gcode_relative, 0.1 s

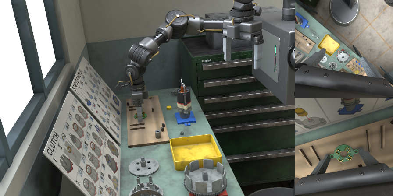R 647 -150 824, 0 0 -100, -4 -100 0, 89. L 320 271 1160, 0 0 -100, -47 88 0, 110. Base. Camera 637 1266 1490, -2 -92 -39, -99 6 -10

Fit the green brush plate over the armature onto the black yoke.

T1 G91 G1 X-2.0 Y0.2 Z10.0 A0.0 B0.0 C0.0 S79.2
